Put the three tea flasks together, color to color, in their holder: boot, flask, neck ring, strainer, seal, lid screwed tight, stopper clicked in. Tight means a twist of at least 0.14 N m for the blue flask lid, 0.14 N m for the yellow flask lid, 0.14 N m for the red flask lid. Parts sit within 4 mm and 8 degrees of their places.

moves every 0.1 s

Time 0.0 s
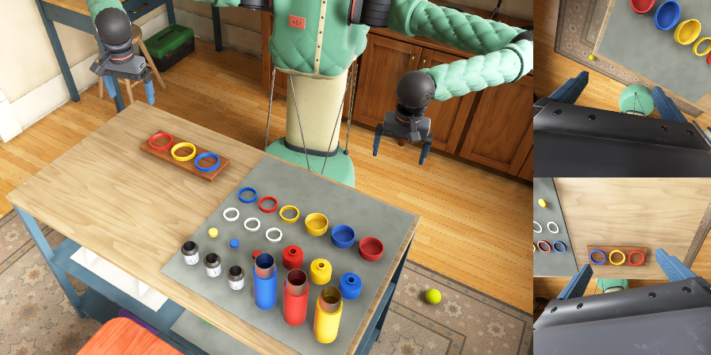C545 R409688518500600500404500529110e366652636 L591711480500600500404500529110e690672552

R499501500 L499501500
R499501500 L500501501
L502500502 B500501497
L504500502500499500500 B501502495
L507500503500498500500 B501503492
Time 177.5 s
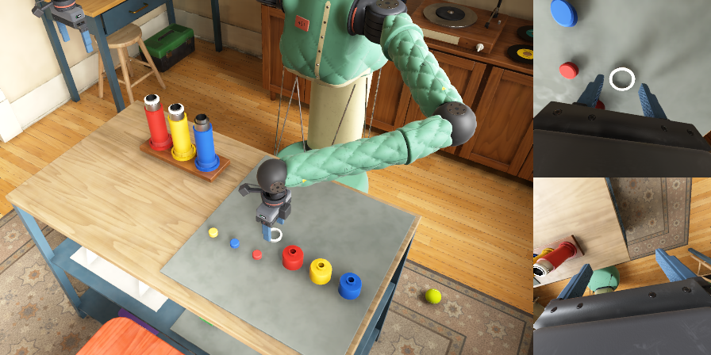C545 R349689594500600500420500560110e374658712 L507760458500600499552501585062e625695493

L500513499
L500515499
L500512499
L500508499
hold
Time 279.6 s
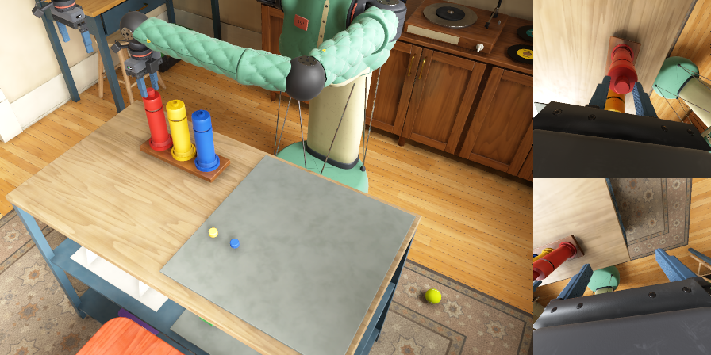C545 R349689593500600500420500560110e374657712 L410709557500600500553500585040e527673514

hold
L500501499
L500496499e497491503
L501490497e500486502
L504482490
L508480480501500500503
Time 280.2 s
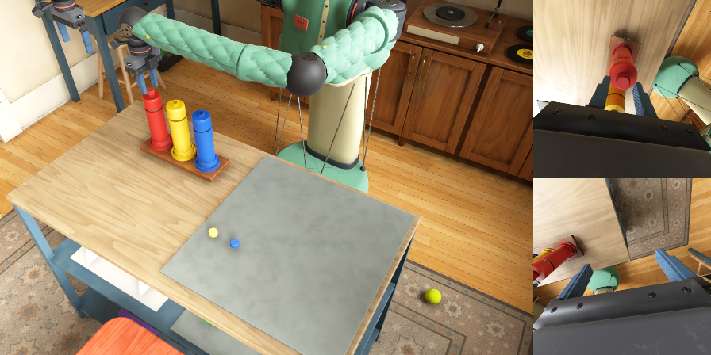C545 R349689593500600500420500560110e374657711 L411705556500600500553501585040e528669514

L515486466
L521497455
L524508448e530499482
L524515448
L524522450
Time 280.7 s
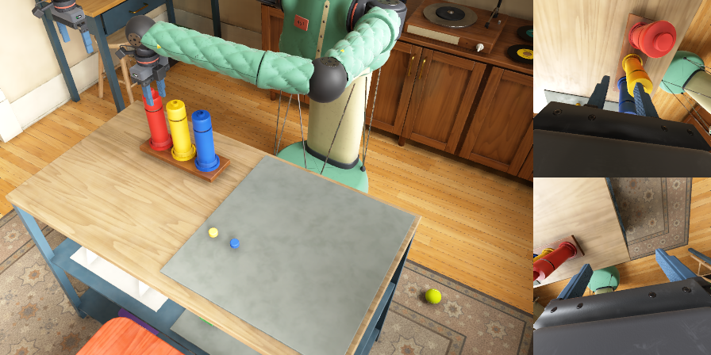C545 R349689593500600500420500560110e374657711 L421703534500600500553500585043e542670506

L523525452
L523527453
L524528452e531510486
L524529453e529507488
L524529454
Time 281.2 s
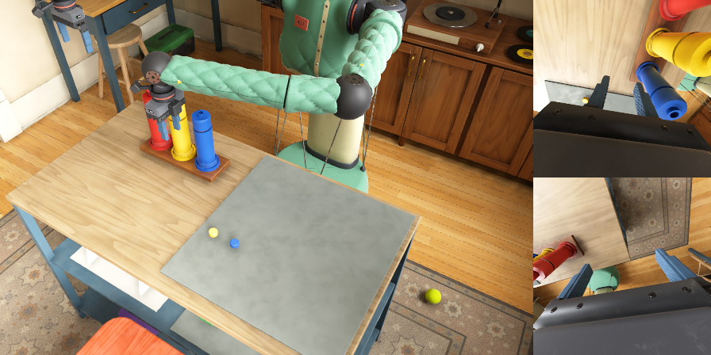C545 R349689593500600500420500560110e374657712 L434716510500600501553500585043e558678499

L524529454
L524528453
L524528455e527508491
Re500499507 L526530453
L525528454
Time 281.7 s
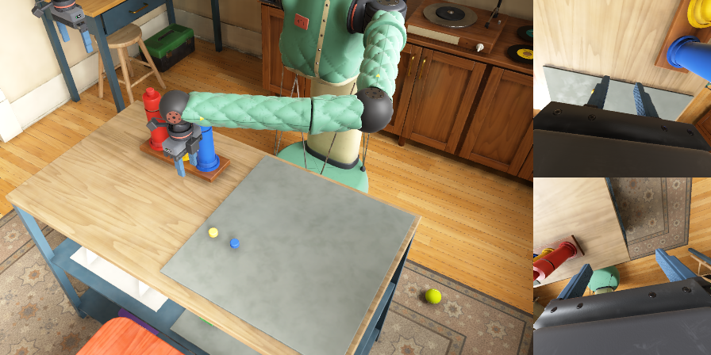C545 R349688593500600500420500560110e374656712 L447730487500600500553500585043e571685494

L525531455e524509494
L524528454
L524530455
L520529462
L518529467
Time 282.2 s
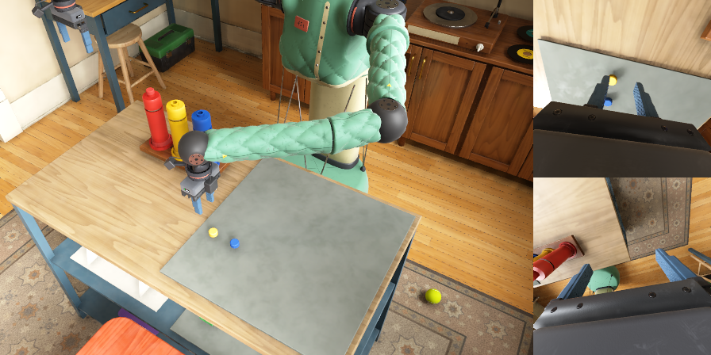C545 R349689593500600500420500560110e374658712 L460745465500600501553500585043e581692492

L512526477
L507523485
L503517492e504500499
L502513495
L501509498
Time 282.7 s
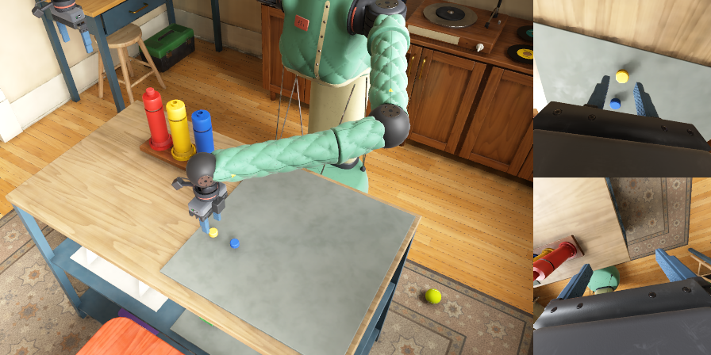C545 R349689593500600500420500560110e374657712 L463754458500600500553500585043e583696492

L501509499
L500506499
hold
L499503499
hold
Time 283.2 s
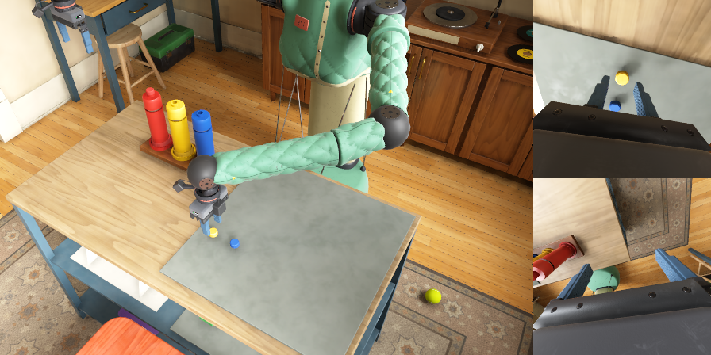C545 R349689593500600500420500560110e374658712 L464756458500600500553500585043e583697493

hold
hold
L501505499
L501509499
L500515499
L500518499
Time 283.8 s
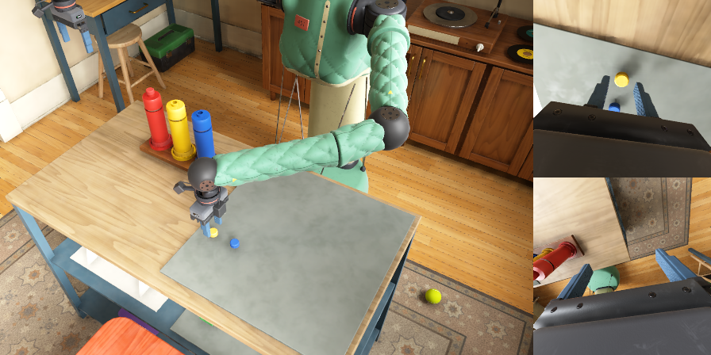C545 R349689593500600500420500560110e374657712 L464759458500600500553500585043e583698493

L500516499
L500511498
L500507498
hold
L500502499
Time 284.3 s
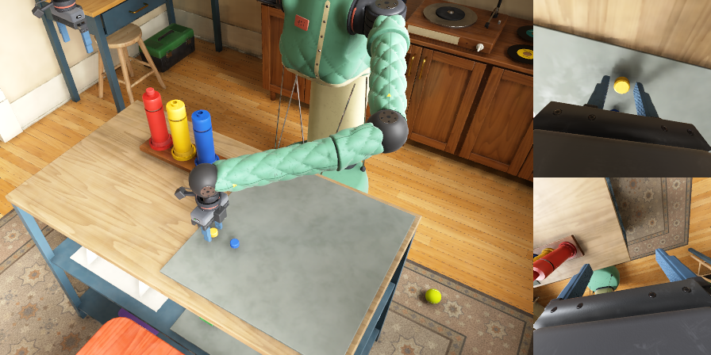C545 R349689593500600500420500560110e374658712 L464763458500600500553500585043e583701493

L500502499500500500472
hold
hold
hold
L500501499
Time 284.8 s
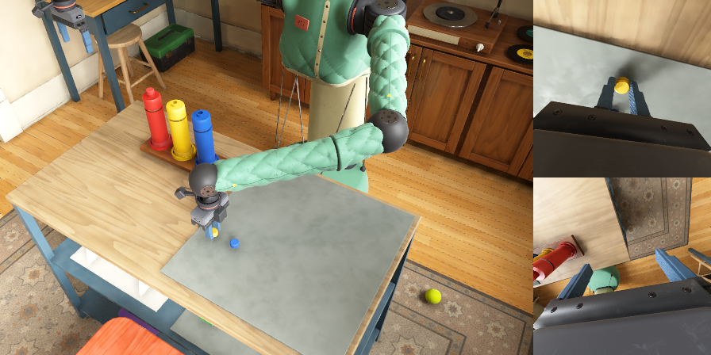C545 R349689593500600500420500560110e374657712 L464763458500600500553500585025e583701493

L500497499
L499490500
L497481505
L495473513e504482498
L491468524e501478498
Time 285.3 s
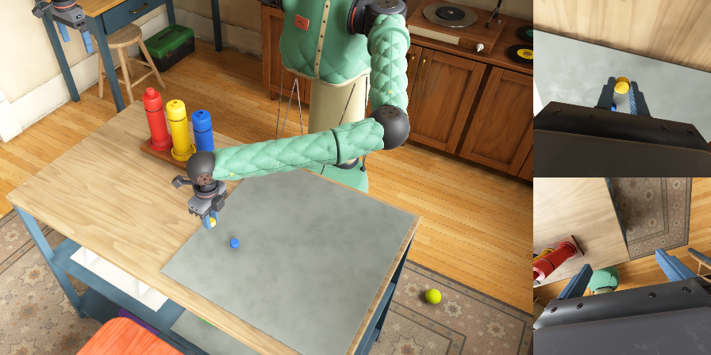C545 R349689593500600500420500560110e374657712 L462754462500600500553500585025e583697493

L487466533
L485467539
L485467540
L485470540
L484469541e489480501
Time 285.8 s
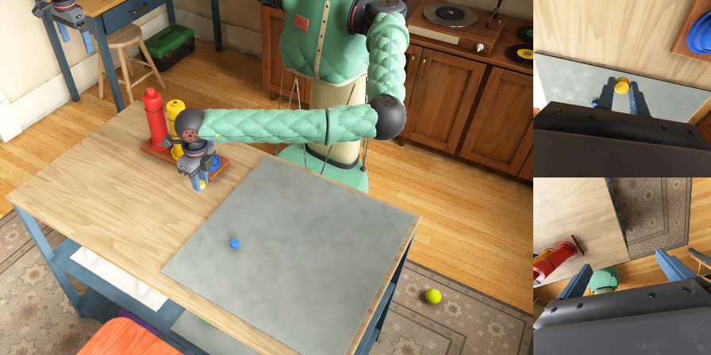C545 R349689593500600500420500560110e374657712 L454736483500600500553501585025e579689493

Re501499506 L485469540e488478502
L485469541
L485469541
L485468540
L485467539
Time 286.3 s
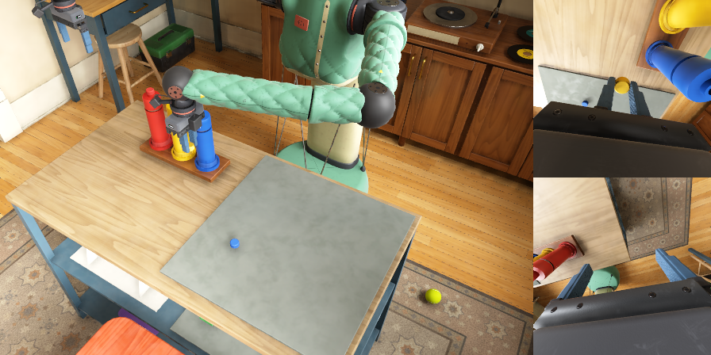C545 R349689593500600500420500560110e374657712 L446718505500600500553500585025e571681495

L485468540e480477507
L485469540e479476508
L484469542e478478509
L484474543e477481510
L484478544e476482511
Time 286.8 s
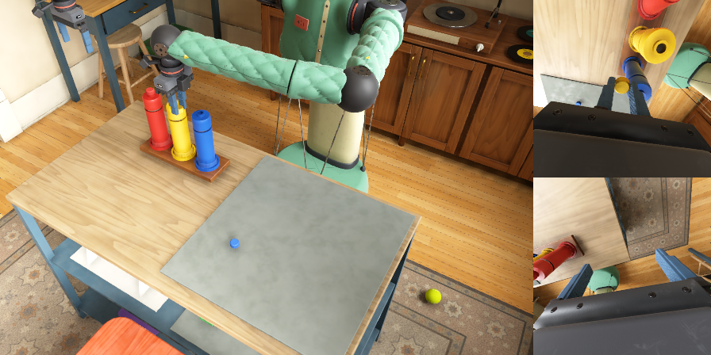C545 R349689594500600500420500560110e374657712 L438702527500600500553500585025e559671499

L485487541
L486494536
L490503527
L493509519
L496512510
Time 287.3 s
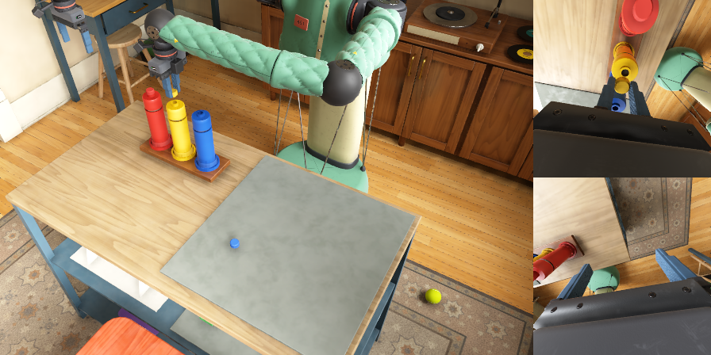C545 R349689593500600500420500560110e374657711 L432701543500600500553500585025e549669503

L497512505
L499510502
L499509500
L500507499
L500506498
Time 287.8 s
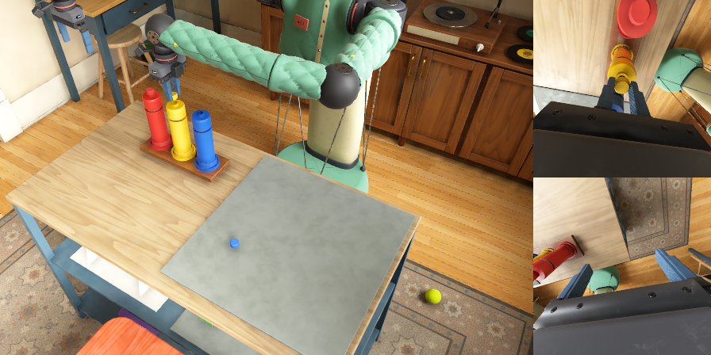C545 R349689594500600500420500560110e374657712 L431705544500600500553500585025e548672503

L500505498
hold
hold
L500502499
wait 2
L501503498
L501504498
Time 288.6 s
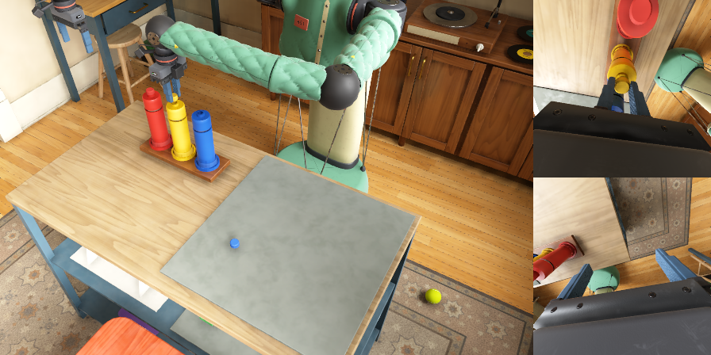C545 R349689593500600500420500560110e374657712 L431706544500600500553500585025e548672503

L501508498
L500510499e499496501
L500512499
L500511499
L500511498
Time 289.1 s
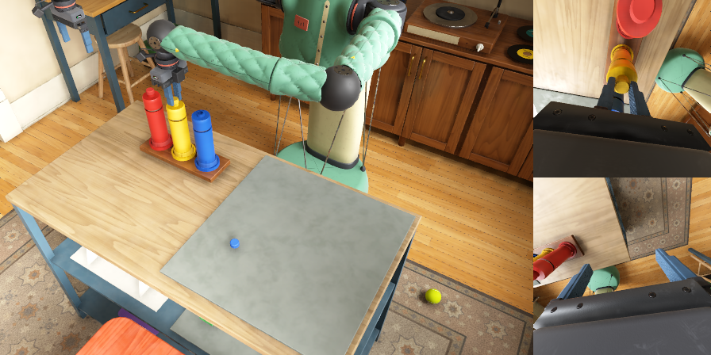C545 R349689594500600500420500560110e374657711 L431709544499600500553500585025e549673503

L500514498
L500515498
L500513498
L500508498
L500502498
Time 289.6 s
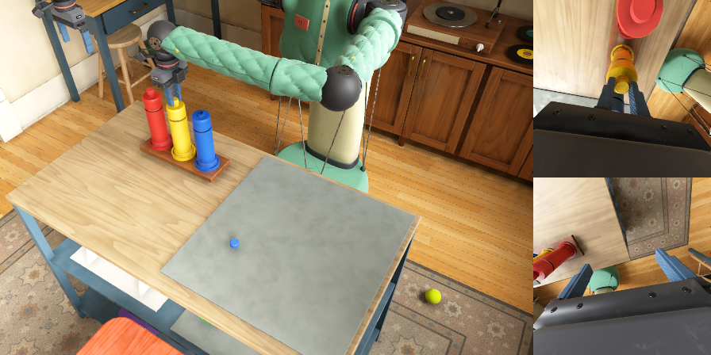C545 R349689593500600500420500560110e374657711 L431710544499600500553500585025e549674503

L500501499
hold
hold
hold
hold
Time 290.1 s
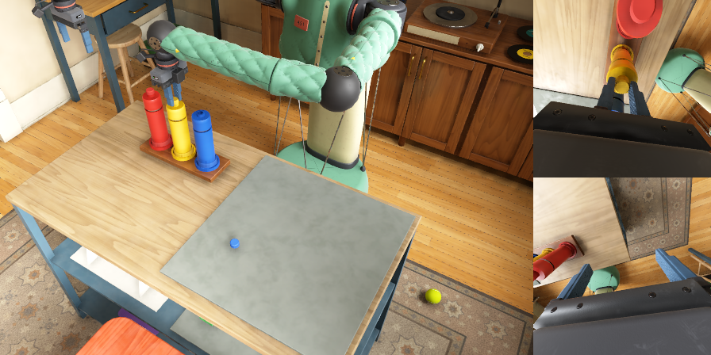C545 R349689593500600500420500560110e374657712 L431710544500600500553500585025e549673502

hold
L500501498500500500515
hold
hold
hold
L500499499
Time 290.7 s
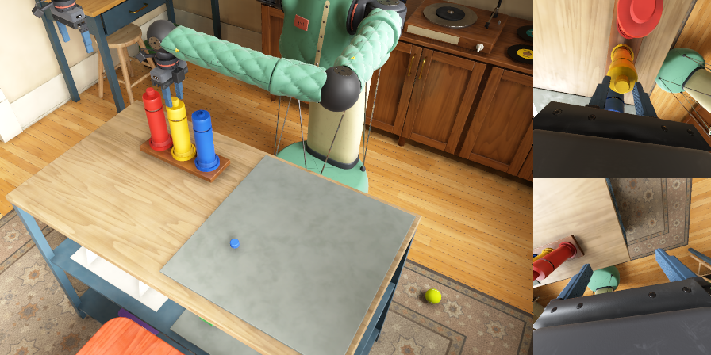C545 R349689593500600500420500560110e374657712 L431709544500600500553500585040e549673503

L500494499
L502486495
L505480487
L510482475500500499503
L516489461e522491492
